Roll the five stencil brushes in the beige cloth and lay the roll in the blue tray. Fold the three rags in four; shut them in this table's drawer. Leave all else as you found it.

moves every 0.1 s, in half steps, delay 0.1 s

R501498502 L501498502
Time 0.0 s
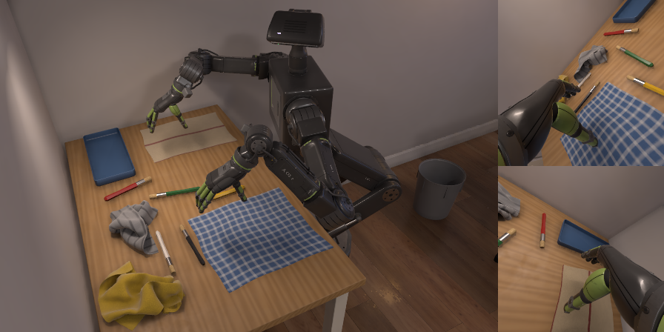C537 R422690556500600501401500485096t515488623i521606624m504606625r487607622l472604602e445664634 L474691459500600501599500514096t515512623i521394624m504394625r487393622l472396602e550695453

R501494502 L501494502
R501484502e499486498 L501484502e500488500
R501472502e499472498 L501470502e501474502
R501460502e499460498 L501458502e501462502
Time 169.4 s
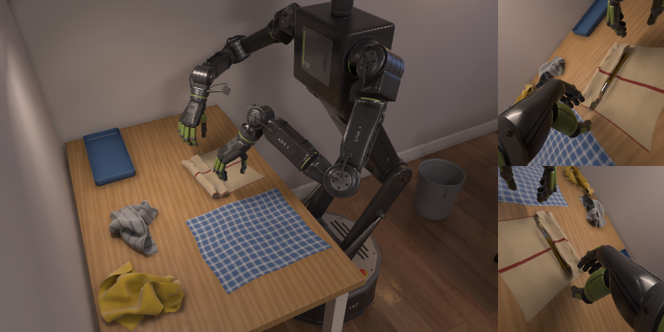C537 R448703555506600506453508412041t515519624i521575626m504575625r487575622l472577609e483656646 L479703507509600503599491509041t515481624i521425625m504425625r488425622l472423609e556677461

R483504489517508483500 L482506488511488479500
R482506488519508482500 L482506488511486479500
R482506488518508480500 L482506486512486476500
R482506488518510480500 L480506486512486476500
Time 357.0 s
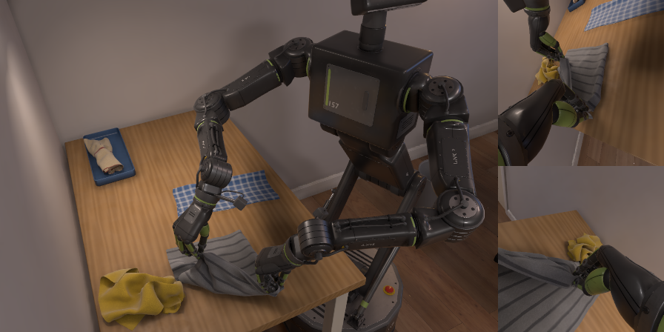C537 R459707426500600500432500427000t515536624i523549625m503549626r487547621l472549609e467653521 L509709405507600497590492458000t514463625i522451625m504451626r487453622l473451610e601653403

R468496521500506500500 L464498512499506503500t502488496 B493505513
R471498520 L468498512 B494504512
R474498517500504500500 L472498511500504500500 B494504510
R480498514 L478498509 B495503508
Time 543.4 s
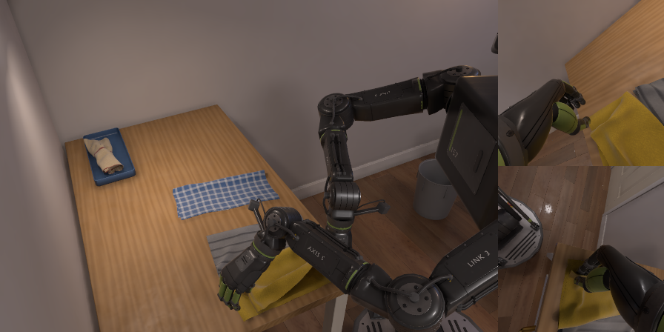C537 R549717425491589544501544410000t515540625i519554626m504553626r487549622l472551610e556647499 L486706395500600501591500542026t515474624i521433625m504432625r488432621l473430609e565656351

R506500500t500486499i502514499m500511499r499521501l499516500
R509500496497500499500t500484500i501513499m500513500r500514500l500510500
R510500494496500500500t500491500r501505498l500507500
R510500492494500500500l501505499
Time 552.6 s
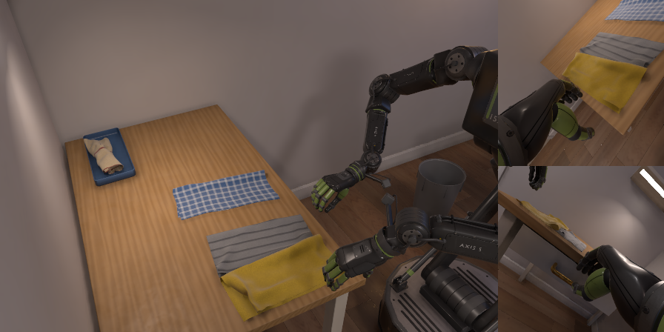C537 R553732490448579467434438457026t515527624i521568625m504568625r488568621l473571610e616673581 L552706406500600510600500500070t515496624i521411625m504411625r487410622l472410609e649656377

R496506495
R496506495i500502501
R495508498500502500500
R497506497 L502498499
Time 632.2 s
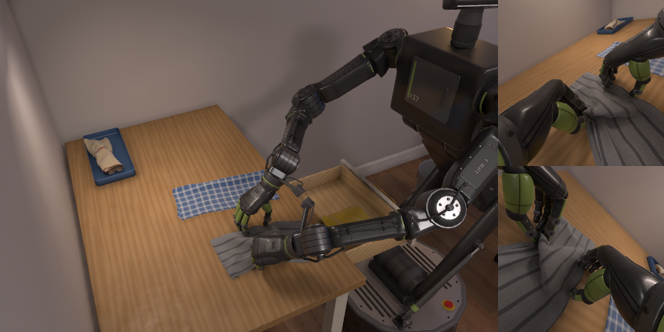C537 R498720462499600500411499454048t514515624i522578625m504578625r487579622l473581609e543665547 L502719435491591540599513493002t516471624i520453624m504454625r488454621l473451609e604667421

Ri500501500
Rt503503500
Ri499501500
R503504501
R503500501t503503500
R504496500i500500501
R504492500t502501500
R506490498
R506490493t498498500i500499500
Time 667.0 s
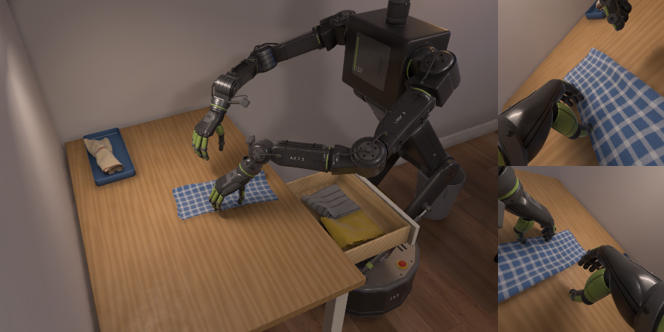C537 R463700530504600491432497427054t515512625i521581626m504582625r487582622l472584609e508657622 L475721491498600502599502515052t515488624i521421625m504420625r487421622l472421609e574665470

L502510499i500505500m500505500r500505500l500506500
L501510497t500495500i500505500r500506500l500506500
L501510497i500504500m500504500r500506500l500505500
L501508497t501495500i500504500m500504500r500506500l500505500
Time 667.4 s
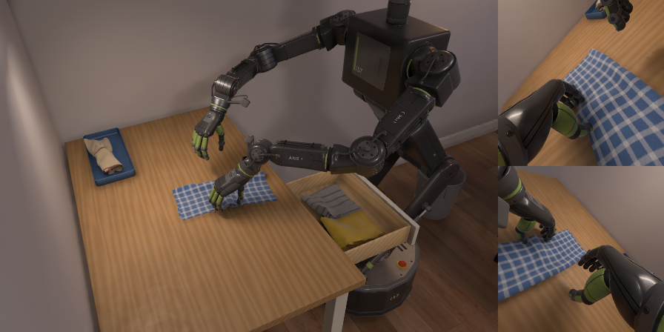C537 R463699530504600491432496427054t515512625i521581626m504582625r487582622l472584609e508657622 L474721491498600502599502515046t514487624i521427625m504424625r487428622l472428609e573665471

L501508497t501494500i500505500m500504501r500506500l500505500
L499510498m500504501r500506500l500505500
Lt500498500i500505500m500504501r500506500l500505500
L502510499i500505500m500504500r500506500l500505500
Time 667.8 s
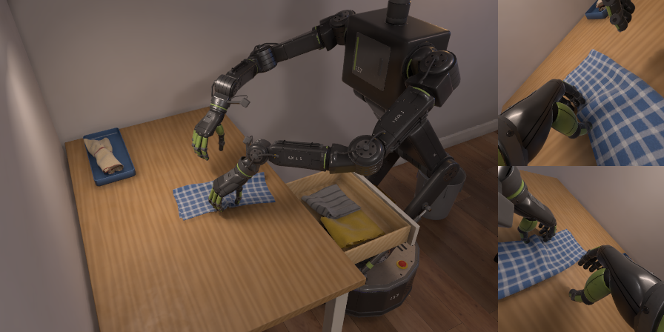C537 R463700530504600491432497427054t515512625i521581626m504582625r487582622l472584609e508657622 L474721491498600502599502515039t515484624i521431625m504429625r487435622l472433609e572665472

L502510499i500505500m500504500r500506500l500505500
L502510499t501499500i500505500m500504500r500506500l501505500
L501510497i500505500m500504501r500506500l501505500
L501510497t501498500i500505500m500504501r500506500l500505500
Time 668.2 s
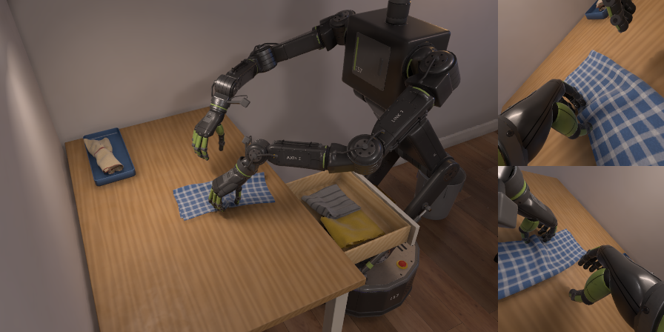C537 R463700530504600491432497427054t515512625i521581626m504582625r487582622l472584609e508657622 L473721491498600502599502515036t514487624i521437626m504434625r487443622l473440609e572664472

L501510497i500506500m500504501r500506500l500505500
L502510499i500506500m500504500r500506499l500505500
L502510499i500506500m500504500r500506499l500505500
L502510499i500507499m500504500r500505500l500505500
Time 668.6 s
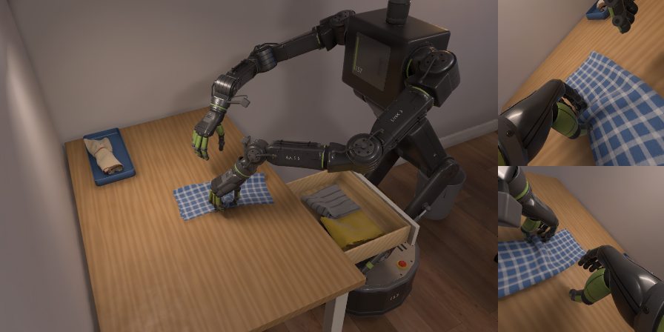C537 R463700530504600491432497427054t515512625i521581626m504582625r487582622l472584609e508657622 L472721490498600502599502516030t515486624i521442626m504439625r487449622l472446609e571664473

L502510499i500507499m500504500l500505500
L502510499i500506499m500504500
L501510497i500505499m500504501
L501508497i500505499m500503501
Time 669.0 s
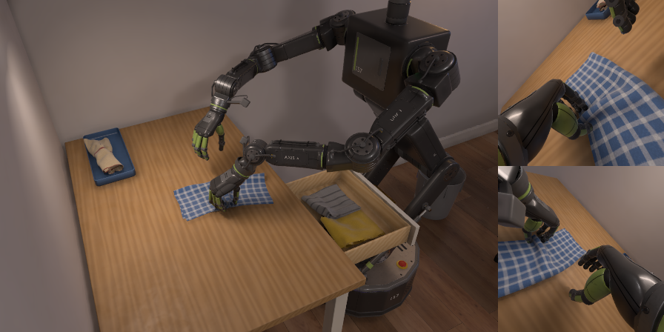C537 R463699530504600491432497427054t515512625i521581626m504582625r487582622l472584609e508657622 L471721490498600502599502515025t514487624i521450625m504445624r487453622l472451609e570664474

L501508497m500503501
L501510497m500504501
L501510497m500504501
L502508499m500504501
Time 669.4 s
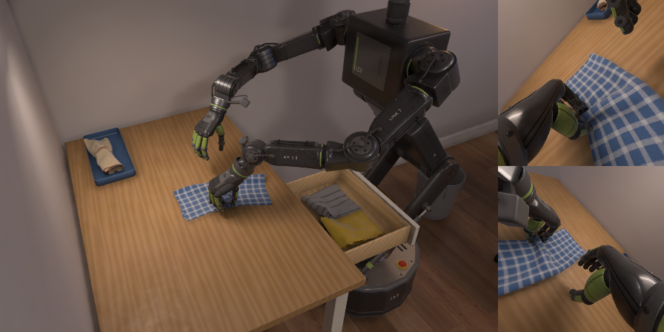C537 R463700530504600491432497427054t515512625i521581626m504582625r487582622l472584609e508657622 L470721490498600502599502515020t515487624i521453624m504450625r487453622l472451609e570663474

L502508499t501487500i500501500m500499501
L502510499t501483499i499503499m500499500
Lt501479498i499505498m500500499
Lt501482497m500502499
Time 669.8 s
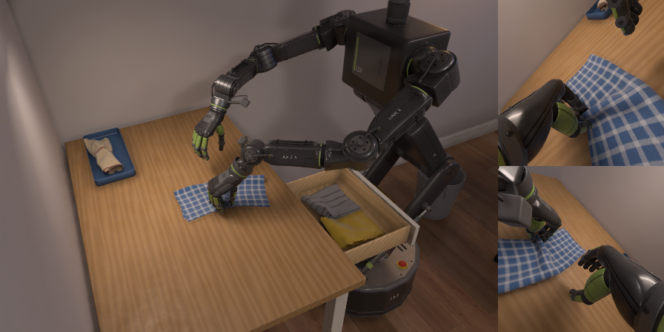C537 R463699530504600491432496427054t515512625i521581626m504582625r487582622l472584609e508657622 L470721490498600502599501516008t514477624i520455624m504452624r487453622l472451609e569663475

L504508499t502486498m500503500
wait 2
Lt501489498m500502500
L506510498
hold
Lt501489497
Lm500502499
hold
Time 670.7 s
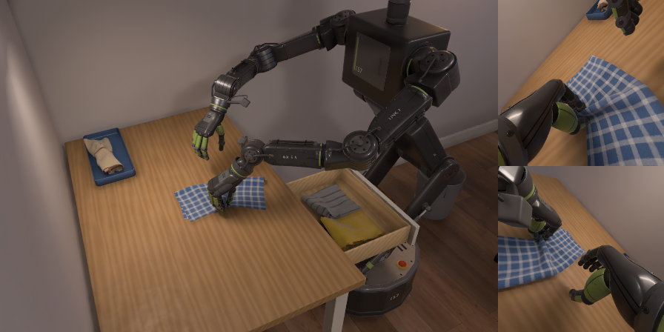C537 R463700530504600491432497427054t515512625i521581626m504582625r487582622l472584609e508657622 L470721490498600502599502515003t515473624i521455624m504455624r487453622l472451609e569663475

hold
R506510487503508501500 L506504500504502500500t502484496i499506497m501503499
R509520475503516501500 L508500499508506503500t502480495i499508497
R512524472503516501500 L508496499510508505500m501504498
R510518477503514501500 L508494499511508506500m500504498
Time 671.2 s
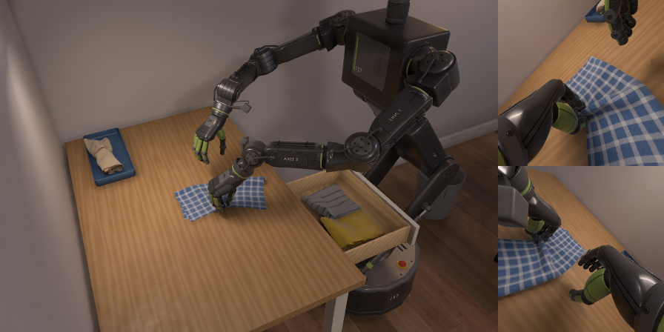C537 R464703526503600492427497432054t515512625i521581626m504582625r487582622l472584609e509658619 L470721490497600506599502513001t515471624i520454624m505454625r487453622l472451609e570664474

R509514484503512503500 L508494499513508506500t502481494
R508510486503510501500 L506492498516508507500
R506508489503508501500 L505492496517508506500t502480494
R506508487503508501500 L506494498517510506500
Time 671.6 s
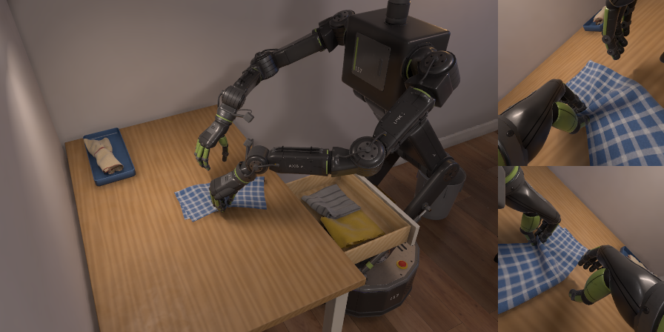C537 R465706523502600494422498438054t515512625i521581626m504582625r487582622l472584609e509660614 L471720490493599516600505507001t515471624i521455624m504455625r487453622l472451609e573665471

R508508486501506502500 L504494499517510506500
R508506488501506502500 L505494496517510506500
R506508489503508501500 L505494496517510506500
R506508489503508501500 L504494499519510505500
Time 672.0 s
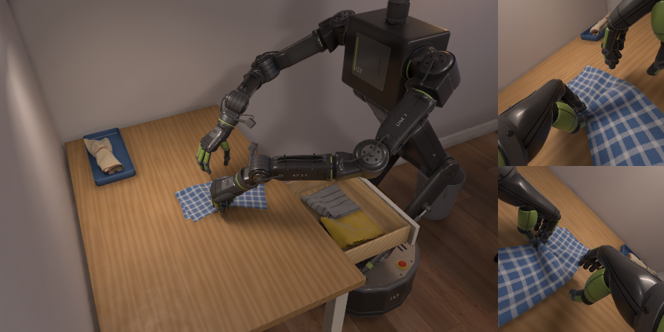C537 R466708520501600495419498442054t515512625i521581626m504582625r487582622l472584609e510661611 L471719490491595529600509501001t515471624i521455624m504455625r487453622l472451609e575666470

R509512484503508501500 L503496501519512503500
R508514482503510501500 L504496500519514503500
R508516482503512501500 L504496499519514503500
R508514482503510501500 L504496499519512503500
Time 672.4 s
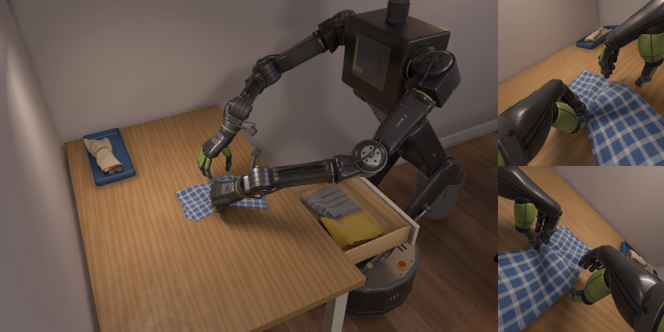C537 R468712516500600498414499449054t515512625i521581626m504582625r487582622l472584609e511663604 L472719490493590544599512493001t515471624i521455624m504455625r487453622l472451609e573667473

R509512484503508501500 L504494500514510503500
R508508488503506501500 L505494502511508502500
R505504496503504501500
R502500499
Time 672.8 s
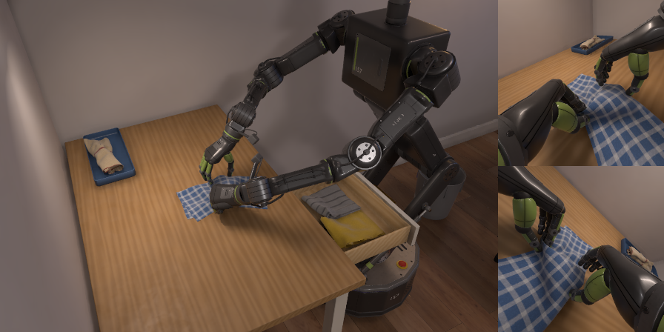C537 R469714513500600499412499453054t515512625i521581626m504582625r487582622l472584609e512664601 L472718490494585552598514489001t515471624i521455624m504455625r487453622l472451609e571666475

L503498501
hold
hold
R503500501
R503508501500502500500
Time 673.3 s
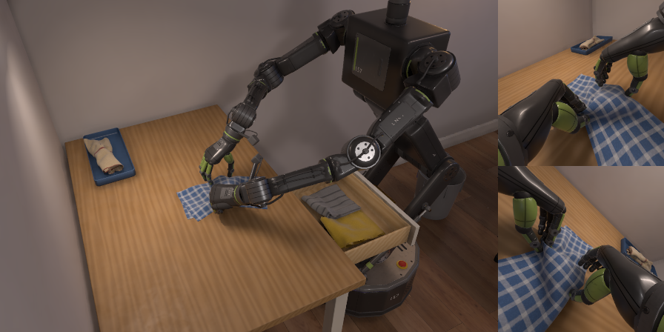C537 R469714513499600500412499453054t515512625i521581626m504582625r487582622l472584609e513664600 L472718490494586552598514489001t515471624i521455624m504455625r487453622l472451609e570665476

R504518500
R504526499500504500500
R502528499
R503526501500504500500
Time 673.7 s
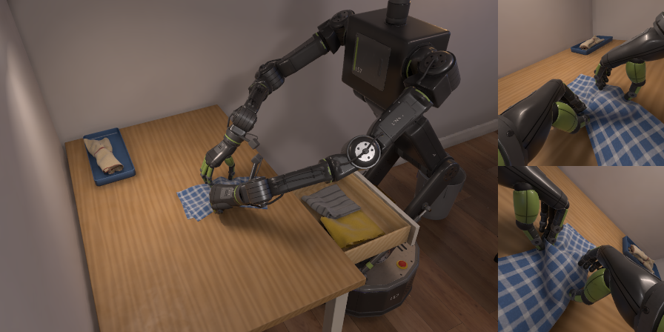C537 R469718513500600500411500455054t515512625i521581626m504582625r487582622l472584609e514666599 L472718490494586551598514489001t515471624i521455624m504455625r487453622l472451609e570665476

R503524501
R503522503 L503496501500502500500
R504520505500500500500t502501500 L501498502
R502516506
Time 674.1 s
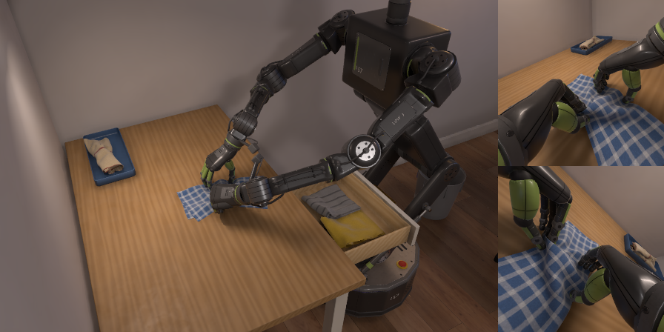C537 R469720512500600499410499456055t513512624i521582626m504582625r487582622l472584609e515667597 L472718489495586551598514488001t515471624i521455624m504455625r487453622l472451609e569665477

R502512506t503501500
hold
R504510505i500499499
R504508505t503502501
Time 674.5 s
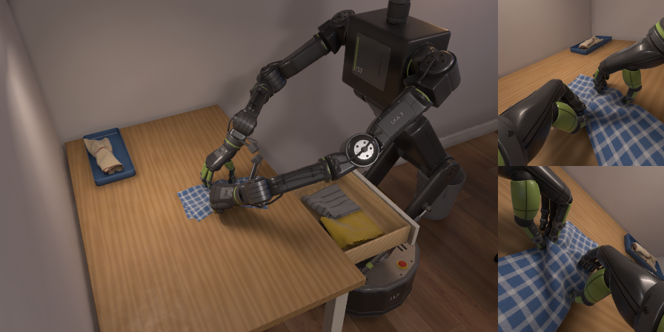C537 R469720512500600499410499456054t514512624i521581625m504582625r487582622l472584609e515667598 L472718490495586551598513488001t515471624i521455624m504455625r487453622l472451609e569665477

Rt504502501
hold
Ri500501501
hold
Rt504501500m499499500
Rt503503500i500498500m499497500r500497500l500497500
R503508503500500500500t501505500i500495500m500495500r500495500l500494500
R503508501501500497500m500495500
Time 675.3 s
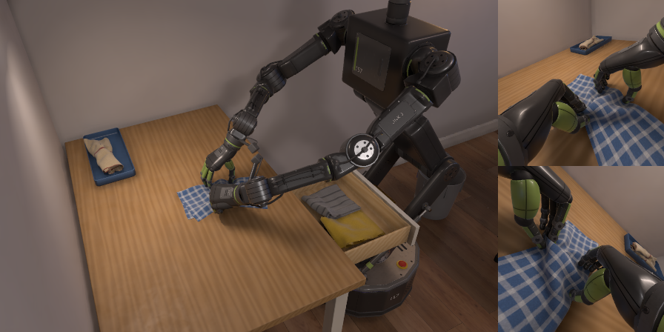C537 R469720513500600500410500456052t514513624i521580626m504580625r487579622l472581609e515667598 L472718490495586551598513488001t515471624i521455624m504455625r487453622l472451609e569665476

R501508502503502497500i500495500m500495500r500495500l500494500
R501508502t500505500i500494500m500495500r500495500l500494500
Rt500504500m500495500r500494500l500494500
R501508504t500504500i500494500m500495500r500494500l500494500
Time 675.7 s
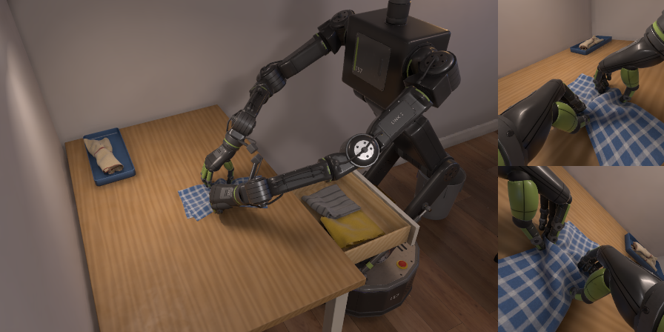C537 R468720512501600500410501457042t515517625i521575626m504574625r487573622l472573609e515666597 L472718490495586551598513488001t515471624i521455624m504455625r487453622l472451609e569665476

Rt500505500i500494500m500495500r500494500l500495500
R501510504t500505500i500494500m500495500r500494500l500495500
Rt500505500i500494500m500495500r500494500l500495500
R501510504t500506500i500494500m500495500r500494500l500495500
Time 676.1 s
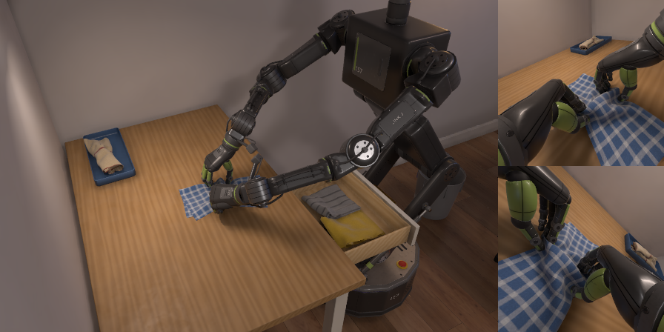C537 R468720512501600500410501457035t515520625i521571626m504569625r487567622l472568609e515666596 L472718490495586551598513488001t515471624i521455624m504455625r487453622l472451609e569665476

R501508502t500506500i500494500m500495500r500494500l500495500
Rt500507500i500494500m500495500r500494500l500495500
R501510502t501507500i500493500m500495500r500494500l500495500
R501508504t501508500i500493500m500495500r500494500l500495500
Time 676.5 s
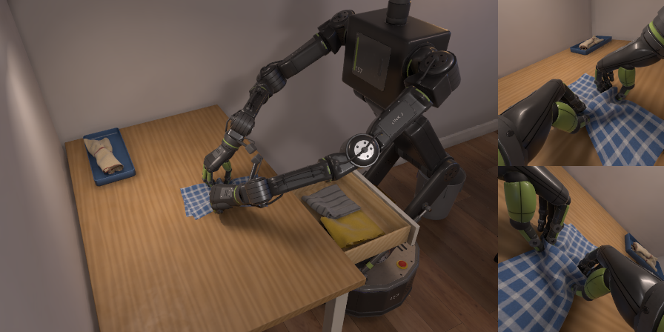C537 R468720512501600500410501457023t514525625i521564626m504562625r487558622l472561609e515666596 L472718490495586551598513488001t515471624i521455624m504455625r487453622l472451609e569665476

R501508504t501508499i500493499m500495500r500494500l500495500
R499508503t500508499i500493499m500495500r500494500l500495500
Rt500508499i500493500m500495500r500494500l500495500
R499508503m500495500r500494499l500495500
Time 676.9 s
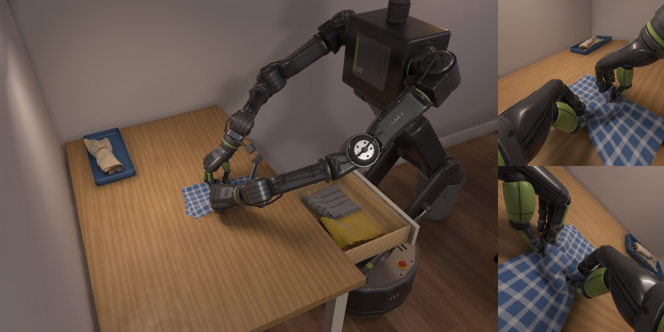C537 R467720512502600501410502456011t515530625i521557625m504557625r487552622l472556609e515666595 L472718490495586551598513488001t515471624i521455624m504455625r487453622l472451609e569665476

Rt501502500i500494500m500495500l500495500
R500508504i500493499m500494500l500495500
R500508504i500493498m500494499
R499508503t500502499m500494499
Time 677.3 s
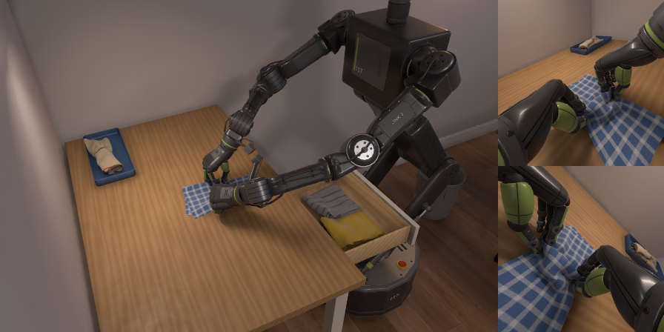C537 R467720511501600501410501456006t515530625i521551626m504552626r487547621l472550609e515666595 L472718490495586551598513488001t515471624i521455624m504455625r487453622l472451609e569665477

Rt500508498m500499499
Rt501513497i500496499m501498499
R501506504t501517496i500495498m501498498
R499508503
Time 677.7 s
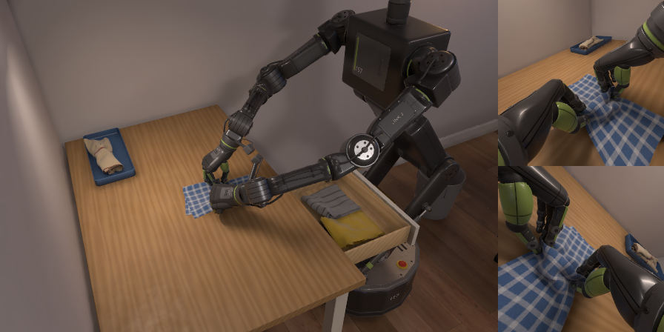C537 R466720511502600501410502456003t515531625i521548625m504551626r487547621l472549609e515665594 L472718490495586551598513488001t515471624i521455624m504455625r487453622l472451609e569665476

Ri499495498
Rt501516496m500496498
hold
hold
hold
R501506504
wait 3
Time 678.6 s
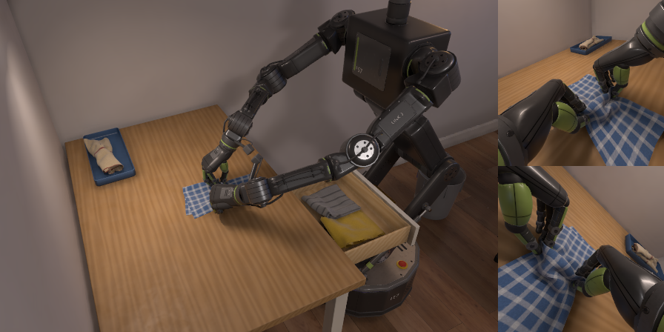C537 R466720511502600501410502457003t514532625i520547625m504552626r487547621l472549609e515665594 L472718490495586551598513488001t515471624i521455624m504455625r487453622l472451609e569665477

R500498504498498501500t502517495i500494498m500495498 L503490501497498499500
R500488506496496500500t503523492i499492496m501494497 L503482501497498497500
R501478504496494500500t503523492i499491496m501493497 L504476500495496498500
R503468503494492500500 L505472502494496496500
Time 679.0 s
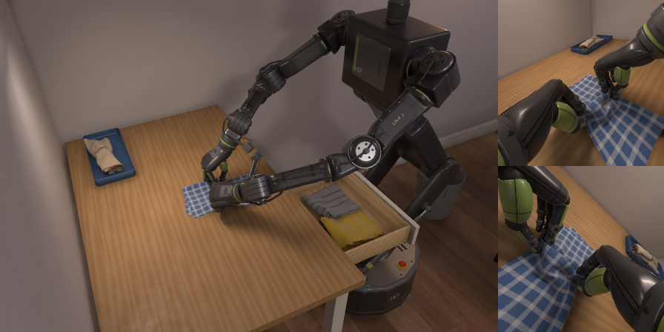C537 R466718511502600499411501454001t514534625i520549625m504552626r487547621l472549609e514665596 L472715489495587550599512489001t515471624i521455624m504455625r487453622l472451609e571665474

R503466501494490500500 L506472504492498497500
R500470504494488500500 L505472502493498498500
R499472503493486498500i499488495 L505474502493498498500
R499472503492486497500 L505474502490498497500
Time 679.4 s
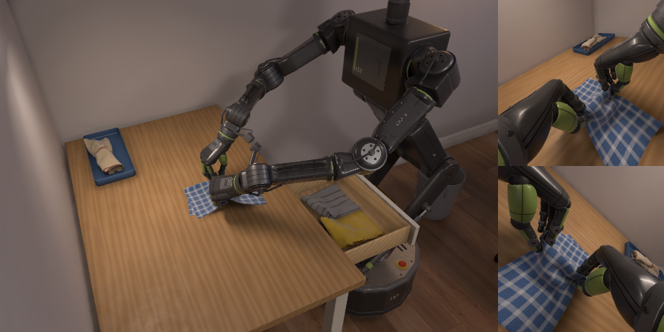C537 R466712511503600494415499447001t514535625i520550625m504551625r487547621l472549609e512664600 L472710490496589545599510490001t515471624i521455624m504455625r487453622l472451609e573664470

R499472503492486497500 L506474504490498497500e502482482
R497474503494486496500 L507476502490498497500
R497478503495488498500 L505480502493498498500
R500482500495490498500 L505484502496498500500
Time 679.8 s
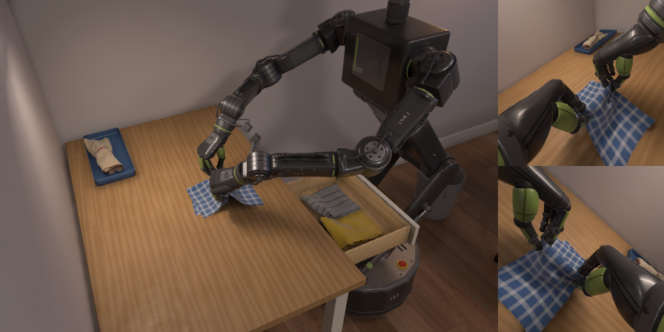C537 R465708512506599491420499439001t513535625i519549625m504551625r487547621l472549609e511662603 L473706490497592539599507491001t515471624i521455624m504455625r487453622l472451609e574662467

hold
R501496502 L503496501
hold
hold
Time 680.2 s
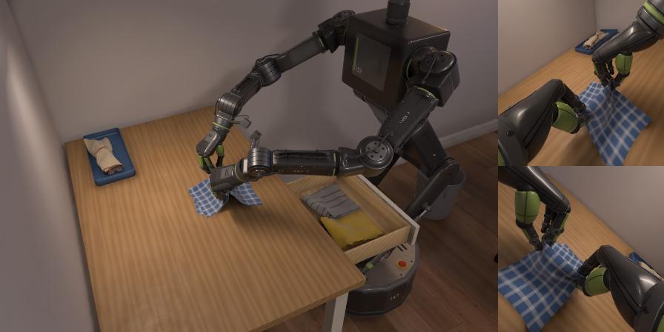C537 R465706511507599489422498437001t513535625i519549625m504551625r487547621l472549609e511662604 L473705490497592538599507492001t515471624i521455624m504455625r487453622l472451609e575661466

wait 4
R503488503498498501500 L503488503497500499500
R503478503497494499500 L505478502496500500500
R501466504497492497500 L505468502494498500500
R503462503497490497500 L507464502493498498500
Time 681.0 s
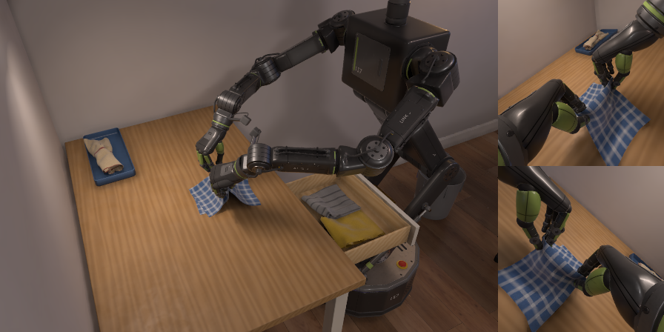C537 R465703512508599488425498434001t513535625i519550625m504551625r487547621l472549609e510660605 L474702490497593536599507492001t515471624i521455624m504455625r487453622l472451609e575659464

R503458503495488498500 L508460503493498498500
R503458503494488496500 L508460505493498498500
R506460504494490496500 L510462505493498498500
R508460505497492497500 L510464505493500498500
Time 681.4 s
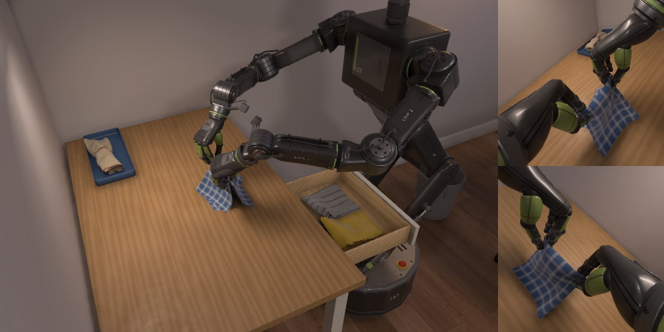C537 R466694512512598485430497428001t513535625i519550625m504551625r487547621l472549609e509658607 L475694490497595531600505493001t515471624i521455624m504455625r487453622l472451609e576656462

R511460506497490497500e492482507 L514464508493500498500
R513458506497490497500e492478512 L518460508493498498500
R514462509497490497500e494484511 L520462507493498498500
R516464509497492497500 L521466509495498498500
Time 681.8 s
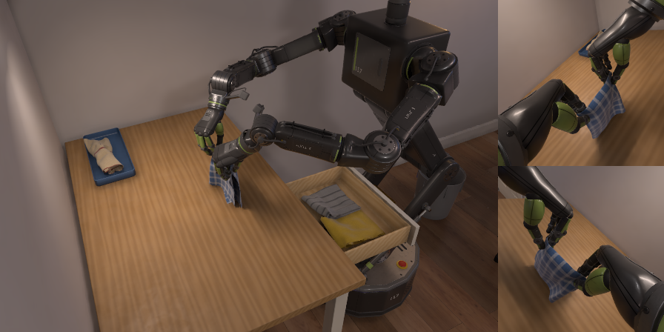C537 R468687513514598484435497424000t514535625i519550625m504550625r487547621l472549609e507655609 L478687491498596527600504494001t515471624i521455624m504455625r487453622l472451609e576653460

R514470508497494497500 L516472507496498500500
R511476506497494499500 L513478506
L508488503
hold
